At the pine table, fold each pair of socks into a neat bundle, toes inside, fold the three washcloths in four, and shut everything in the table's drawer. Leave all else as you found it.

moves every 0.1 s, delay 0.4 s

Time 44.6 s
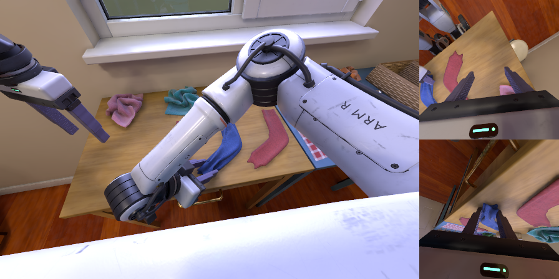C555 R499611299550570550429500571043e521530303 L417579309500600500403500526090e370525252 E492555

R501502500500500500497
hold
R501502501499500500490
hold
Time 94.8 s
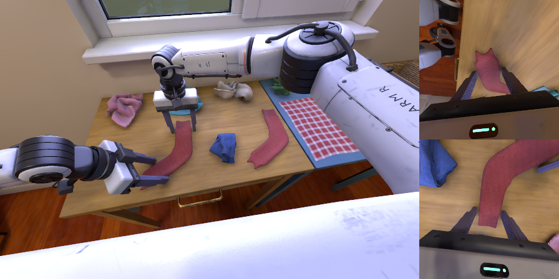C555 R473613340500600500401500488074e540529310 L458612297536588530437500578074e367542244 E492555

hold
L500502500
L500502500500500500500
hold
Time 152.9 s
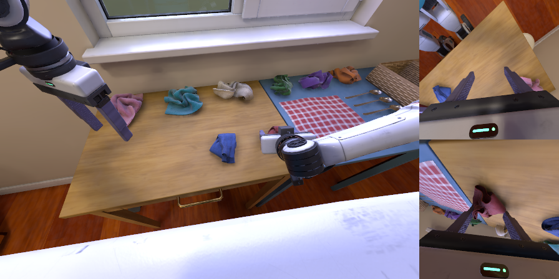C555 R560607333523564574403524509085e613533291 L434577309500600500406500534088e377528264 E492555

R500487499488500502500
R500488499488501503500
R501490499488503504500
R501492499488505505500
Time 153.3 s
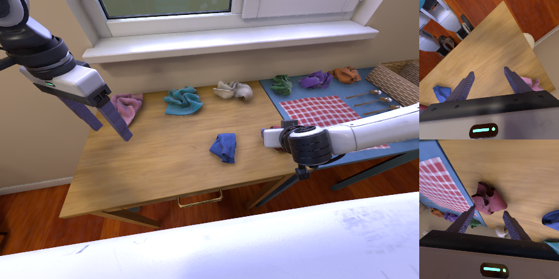C555 R560603333521571568403522507085e616529287 L434577309500600500406500534088e377528264 E492555

R500492500488506506500
R500492500488507507500
R501494499488507507500
R501495500488507506500
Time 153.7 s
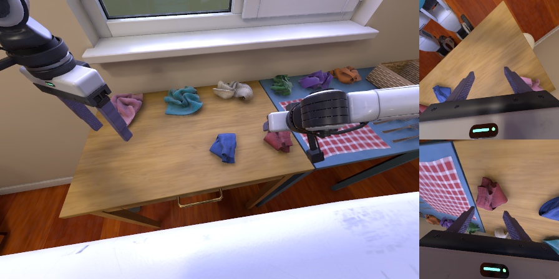C555 R561598332519583553402519505085e620524283 L434577309500600500406500534088e377528264 E492555

R500495501488507506500
R499495501488507506500
R500496501489507506500e496494503
R500497501490506506500
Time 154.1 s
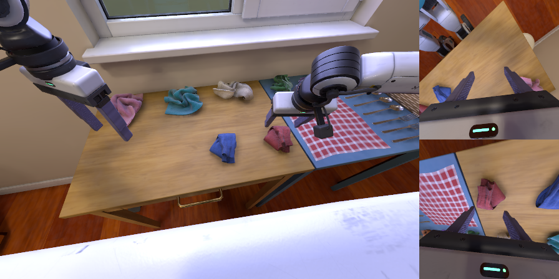C555 R561595332514592535401510512085e621521281 L434577309500600500406500534088e377528264 E492555

R500497501491505505500
R500499501491505504500
R500500502492505504500
R500500502494504503500
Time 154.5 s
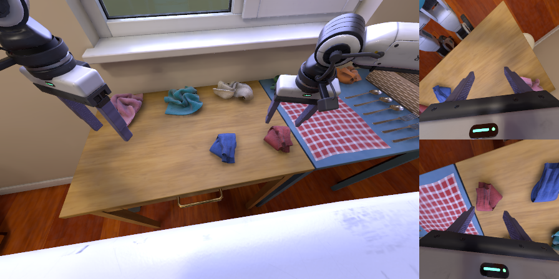C555 R561593332508598517403504522085e619519282 L434577309500600500406500534088e377528264 E492555

R500500501497502502500
R500500500
hold
hold
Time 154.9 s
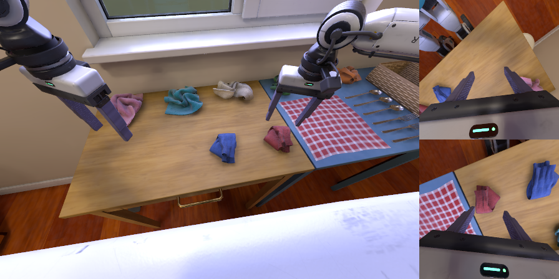C555 R561592333501600503404501529085e618519284 L434577309500600500406500534088e377528264 E492555

R503501499500499500491
R506501497500497500478
R508502496500496500500
R508503496500496499463
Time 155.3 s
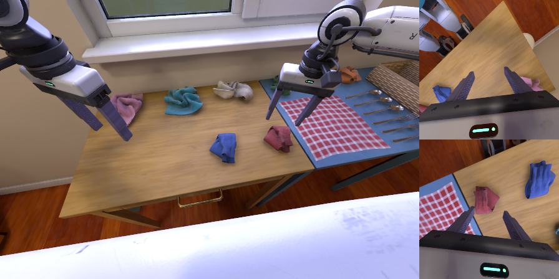C555 R561592333500600500405500531085e618519284 L434577309500600500406500534088e377528264 E492555

R508504496500496499500
R509504496500495500480
R508505496500494500500
R507506497500494500481
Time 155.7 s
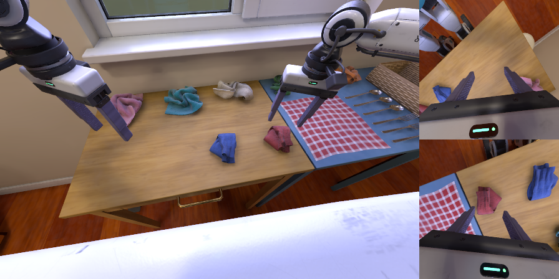C555 R563592332500600500404500527072e619520282 L434577309500600500406500534088e377528264 E492555

R505507498500494500500
R503508498500494500500
R502509499
R501510500
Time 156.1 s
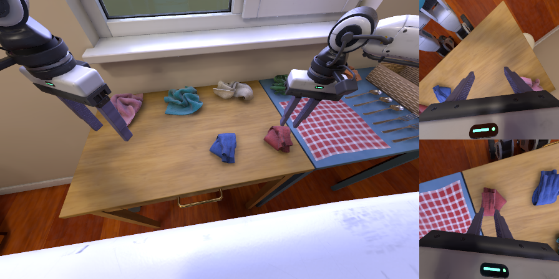C555 R566594331500600500402500520031e622522280 L434577309500600500406500534088e377528264 E492555

R500511500
R500511500
R500510500
R499509500500502500500
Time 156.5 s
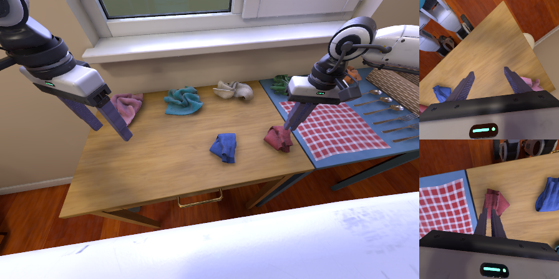C555 R568598330500600500401500512012e623523278 L434577309500600500406500534088e377528264 E492555

R497508501500506500500
R496507501500510500500
R495506501500510500500
R494504501500509500500
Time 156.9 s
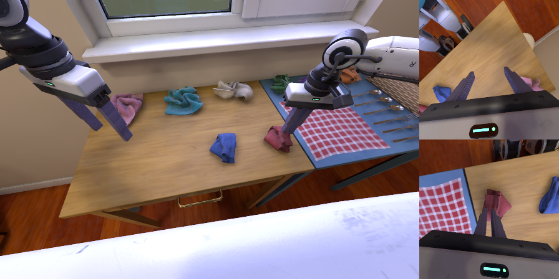C555 R568602330500600500401500512012e623525279 L434577309500600500406500534088e377528264 E492555

R493503502500508500500
R494503502500507500500
R496502501500504500500
hold
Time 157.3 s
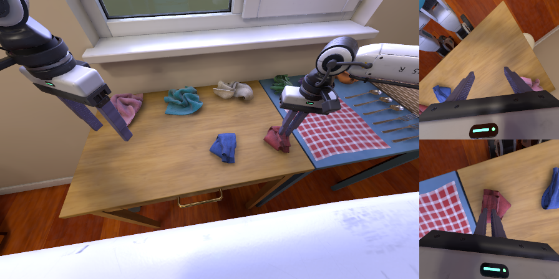C555 R567606330500600500403500524012e621525281 L434577309500600500406500534088e377528264 E492555

hold
hold
R500501500
R500503500
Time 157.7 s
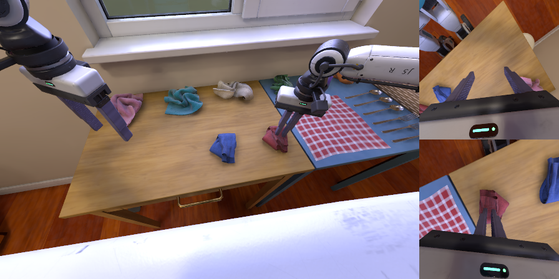C555 R564607331500600500406501534012e620526283 L434577309500600500406500534088e377528264 E492555

R500505500501501500500
R500506500e501498499
R500505499
R499505500
R500506500
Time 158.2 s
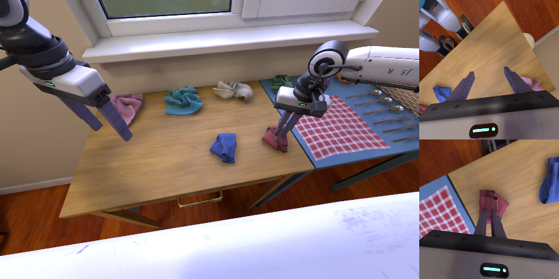C555 R564608331500600500406500534012e620526283 L434577309500600500406500534088e377528264 E492555

R500507500
R500506499
R500499500
hold
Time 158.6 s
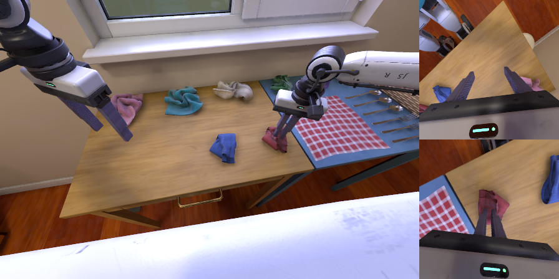C555 R564610331500600501406500534012e620526283 L434577309500600500406500534088e377528264 E492555

hold
hold
hold
hold
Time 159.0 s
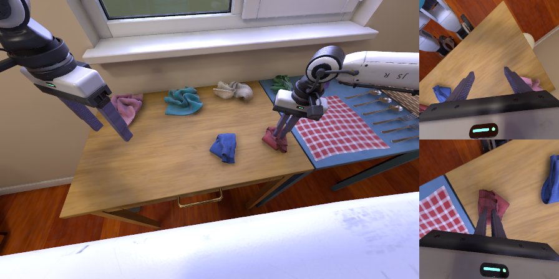C555 R564610331500600501406500535012e620526283 L434577309500600500406500534088e377528264 E492555

R500493499
R500483499
R500476500499499501500
R500473500499499501516
R498472500
R494473501500500500535
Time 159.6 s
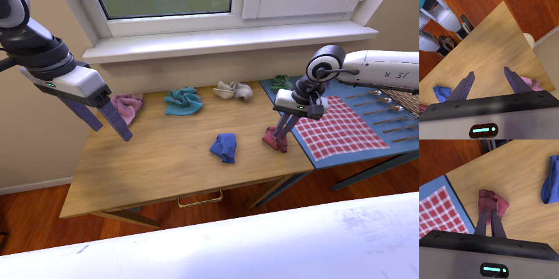C555 R564608331500600501406500534012e620526283 L434577309500600500406500534088e377528264 E492555

R488475504
R483477505500500499534
R481481506e486487513
R483486505e487488511
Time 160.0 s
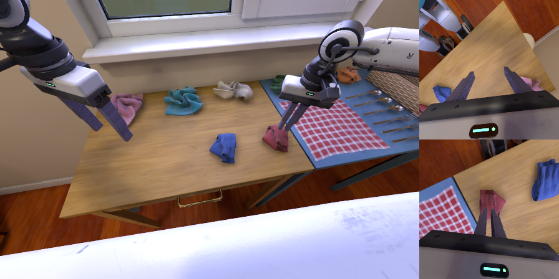C555 R564597330499600500406499534012e621523281 L434577309500600500406500534088e377528264 E492555

R490493503
hold
hold
R500500500
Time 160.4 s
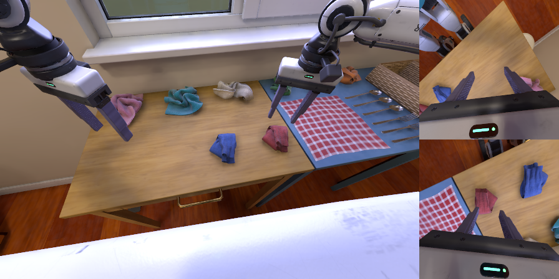C555 R557587333500600500406500534060e616518286 L434577309500600500406500534088e377528264 E492555

B499500500
B492500501
B480500502
B465500504
B453500506
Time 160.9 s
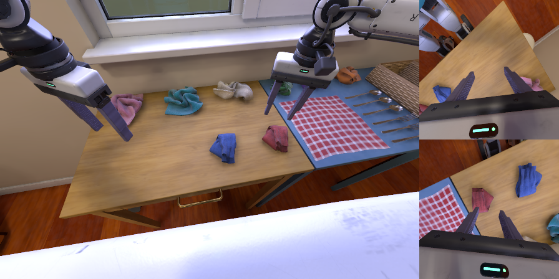C555 R554585333500600500406500534060e614516287 L434577309500600500406500534088e377528264 E492555

B445500507
B442499507
B442499507
B446500506
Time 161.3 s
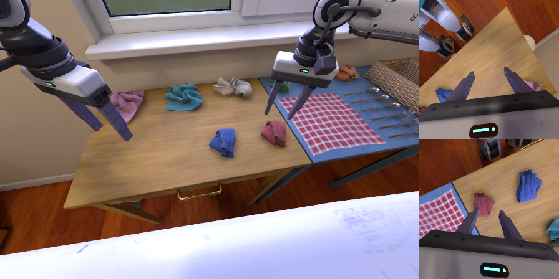C555 R554585333500600500406500534060e614516287 L434577309500600500406500534088e377528264 E492555

B454500505
B465500504
B479500503
hold
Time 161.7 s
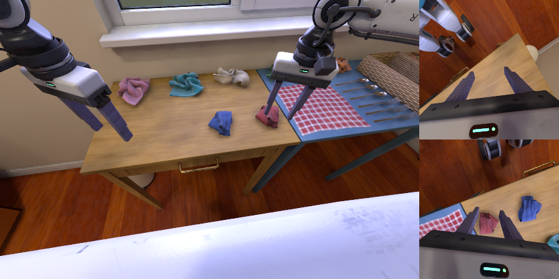C555 R554585333500600500406500534060e614516288 L434577309500600500406500534088e377528264 E492555

hold
hold
hold
hold
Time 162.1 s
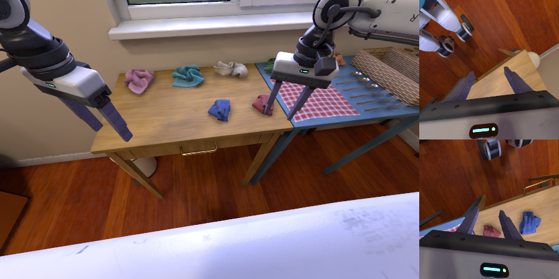C555 R554585334500600501406500534060e614517288 L434577309500600500406500534088e377528265 E492555

hold
hold
E507502
E522508
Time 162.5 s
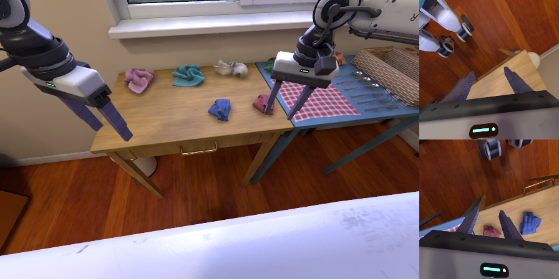C555 R554585333500600500406500534060e614516287 L434577309500600500406500534088e377528264 E492555

E534513
E531512
hold
hold
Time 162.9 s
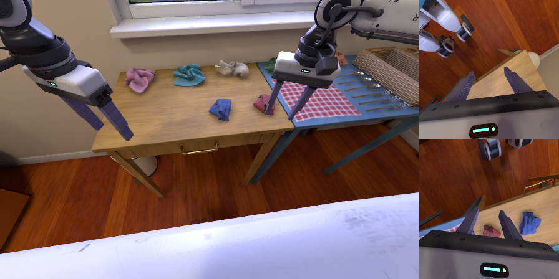C555 R556585333500600500406500535060e615516286 L435577310500600500407500536088e378528266 E493555

hold
hold
hold
hold
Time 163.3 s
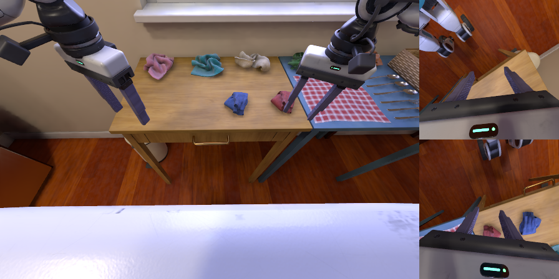C558 R567584326500600500411500546060e620516272 L445576318500600500411500546088e383527281 E500558

L502500497501503500497
L505500495503506500494
L507501494504508500500
L508502493503509500494
L510503493503510500500
L511504493504511500496
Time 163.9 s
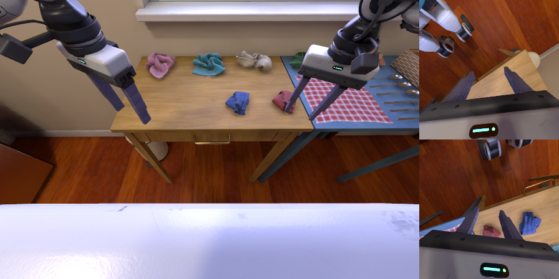C558 R568584325500600500411500546060e621516272 L446576318500600500412500548088e383527281 E500558

L511506493505512500500
L512507494505512500495
L513508495505512500500
L514510495505513500495
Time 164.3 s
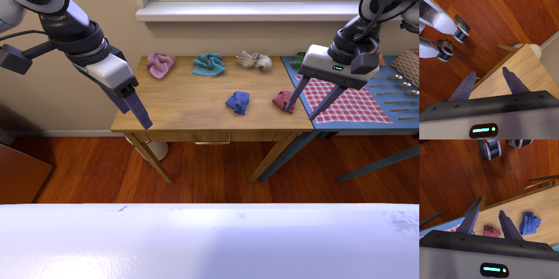C558 R568584325500600500411500546060e621516272 L449577315500600506420497560079e383528281 E500558

L515512495506514500500
L515513496506514500496
L516514497506514500500
L517516498506515500495
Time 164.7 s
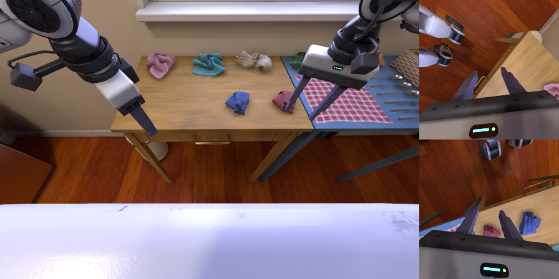C558 R568584325500600500411500546060e621516272 L455580312502599514432491573070e383529282 E500558

L517517498506515500500
L518517499506515500495
L518518500506515500500
L518519500506514500495e507507505
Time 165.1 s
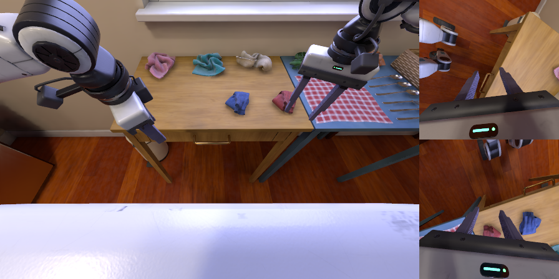C558 R568584325500600500411500546060e621515272 L461586311505597522449483585061e385532284 E500558

L518520499506514500500e508507505
L518519500506514500495e507512504
L518519501506514500500e505515503
L518519501505513500500e507513504
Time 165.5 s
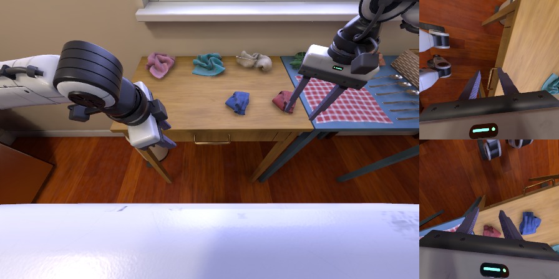C558 R568584325500600500411500546060e620515272 L469593310511595529470475592051e388537286 E500558

L517520502505510499500e508513503
L516520505505506499496
L516522510505503498500
L516523515505502498500
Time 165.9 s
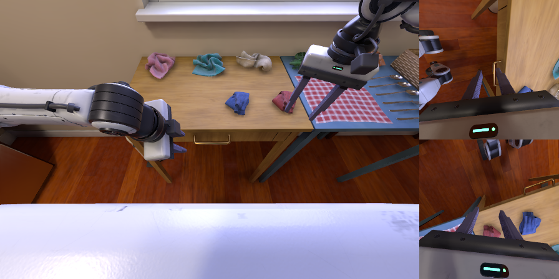C558 R568584326500600500411500546060e621516272 L477602310517592535491466594041e391542288 E500558

L514523517504501498500
L513523518503501498497
L512521517503501498500
L510517514503500498500
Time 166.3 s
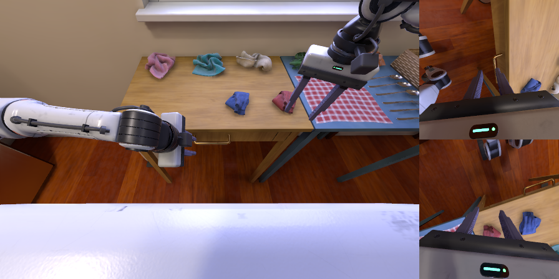C558 R568584326500600500411500546060e621516272 L485612313522589540500459591037e395548290 E500558

L506510508502500499500
hold
hold
hold
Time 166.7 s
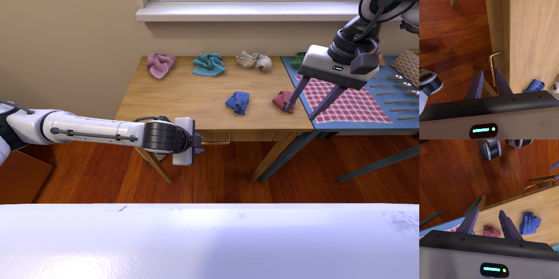C558 R568584325500600500411500546060e621516272 L491622320525586544501455589034e400554291 E500558

hold
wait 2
L500499501
hold
hold
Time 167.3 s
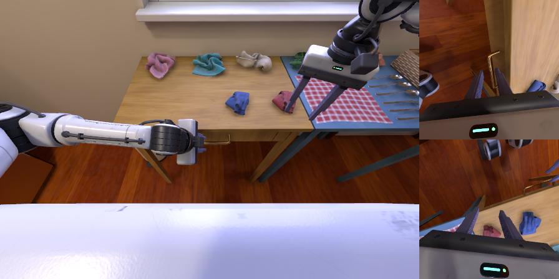C558 R568584325500600500411500546060e621516272 L492624322526585545500453588034e401556291 E500558

hold
L500501500
L501503502
L502505503
L502505503
L501505502500500500497
L501505502500500500497
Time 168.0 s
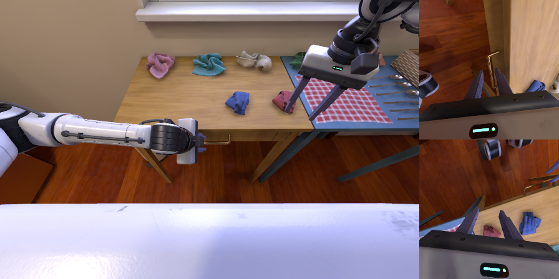C558 R568584325500600500411500546060e621516272 L492624323526585545500453588034e401556291 E500558

L501504503
L501504503
L501505503
L502505503
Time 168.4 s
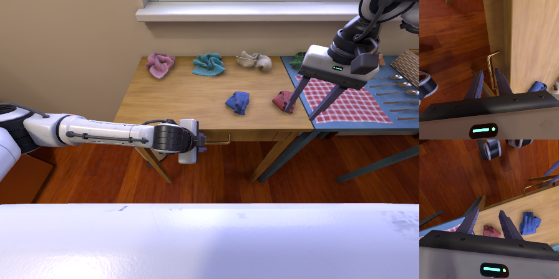C558 R568584325500600500411500546060e620516272 L493626324526586545500453588034e402557291 E500558

L502505503
L501505503
L501504503
L501504503
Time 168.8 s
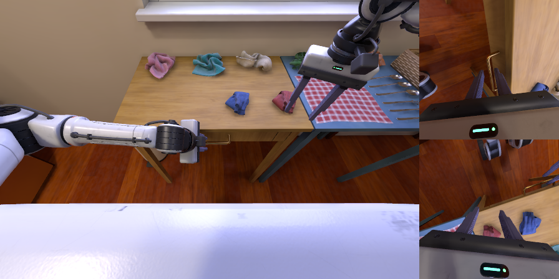C558 R568584325500600500411500546060e621516272 L493628325526586545500453588031e402558291 E500558

L501505502
L502505502
L502504503
L501504503501500499500
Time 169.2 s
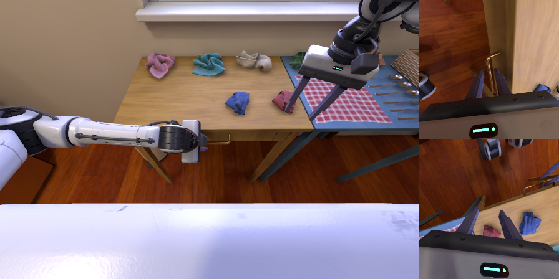C558 R568584325500600500411500546060e621516272 L494631327526586545500453588031e403559291 E500558

L501505503
L501505503500500500500e502499502
L502504503
L501504503
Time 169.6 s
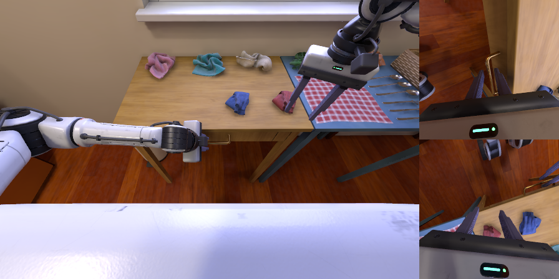C558 R568584325500600500411500546060e620516272 L495632328526586545500453588031e404560291 E500558

L501505502
L501503502
hold
hold
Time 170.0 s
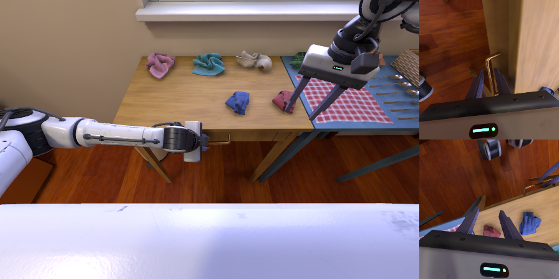C558 R568584325500600500411500546060e620515272 L495634329526585545500453588031e405560292 E500558

L500500500500500500493
hold
hold
hold
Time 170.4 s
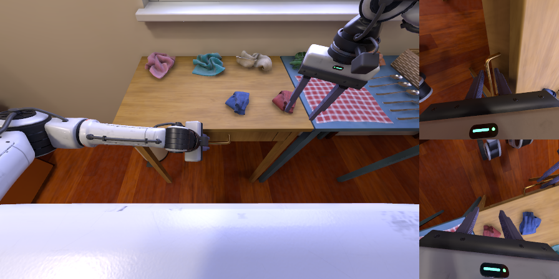C558 R568584325500600500411500546060e621515272 L496636330526585545500453588031e406561292 E500558

hold
L500500500500500500493
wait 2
L500500500500500500493
hold
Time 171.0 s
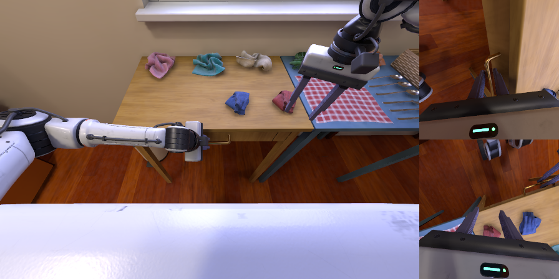C558 R568584325500600500411500546060e621515272 L496636330526585545500453588024e406561292 E500558

L500499500500500500496
hold
hold
hold
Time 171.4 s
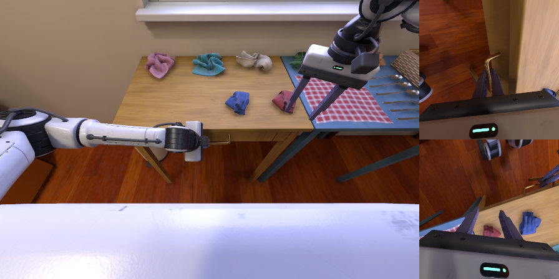C558 R568584325500600500411500546060e621515272 L496636330526585545500453588011e406561292 E500558

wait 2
L500499496
L500499492
L500499487499502500500
L500499484498502500500
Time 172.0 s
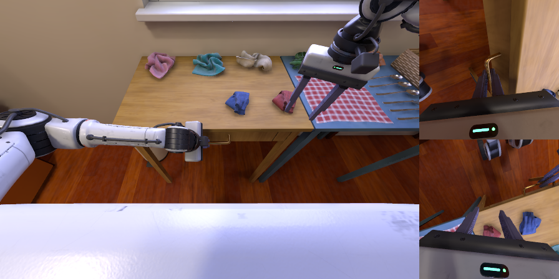C558 R568584325500600500411500546060e621515272 L496636330526585546499453588011e406561291 E500558

L500499483498502501500
L500499482
L500499480498502501500
L500499479
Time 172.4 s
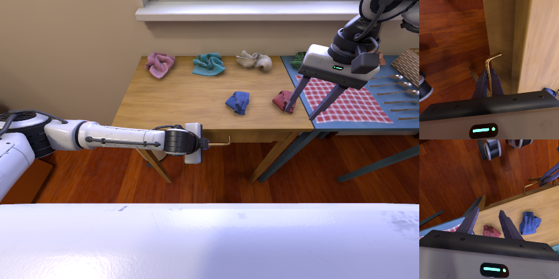C558 R568584325500600500411500546060e620515272 L496636327526585545499453588011e405562291 E500558

L500499479497502501500
L500499478495502501500
L500499477494502501500
L500499476493502501504
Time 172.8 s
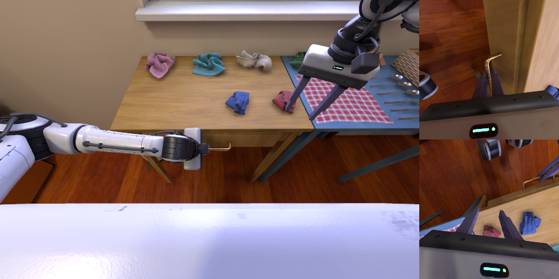C558 R568584325500600500411500546060e620515272 L496636321526586544499455589011e405563290 E500558

L500499475493502501500e500496502
L500499475493502501500e500496502
L500499474492502501500e500497501
L500500475492502501500
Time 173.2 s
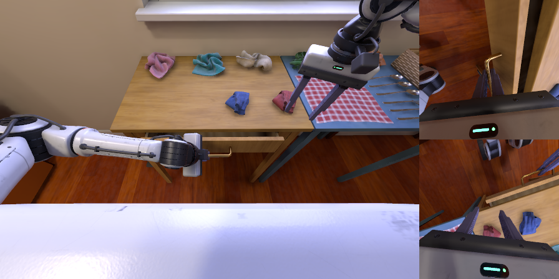C558 R568584325500600500411500546060e620515272 L496636314526588539500460592011e404563289 E500558

L499500475492502501500
L499500474492502501500
L499500475492501501500
L499500475492501501500
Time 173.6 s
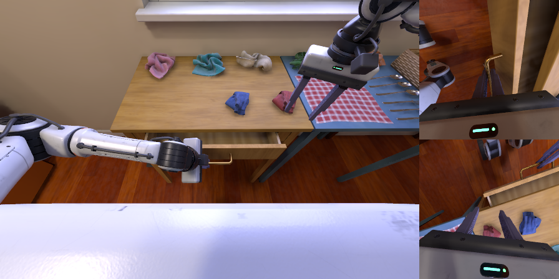C558 R568584325500600500411500546060e620516272 L496636305526592529500469595011e404563290 E500558

L499500475493502501500
L499500475493502500500
L499500476493502500500
L499500477493502501500
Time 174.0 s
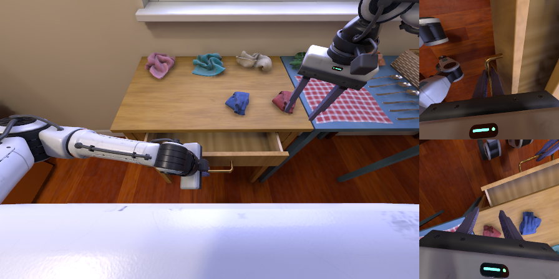C558 R568584325500600500411500546060e620516272 L496636297526594520500479598011e404563289 E500558

L499500478493502501500
L499500479493502501500
L499500480494502501500
L499500481495502501500
